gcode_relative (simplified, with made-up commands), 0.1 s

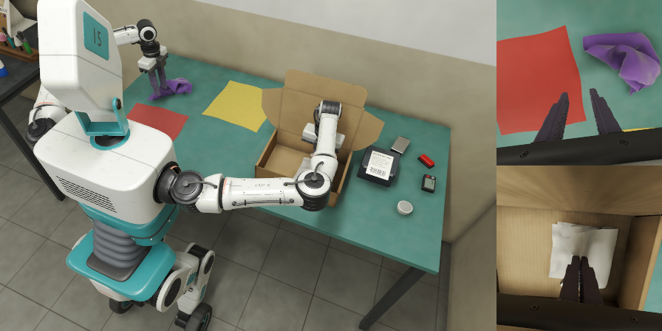R 462 -489 56, 0 0 -100, -6 -100 0, 3. L 541 209 113, 0 0 -100, 100 1 0, 39. Base. Camera -360 -579 1018, 58 25 -77, 40 -91 1

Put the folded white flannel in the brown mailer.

T1 G91 G1 X0.3 Y5.0 Z-4.1 A0.0 B0.3 C0.5 S6.1
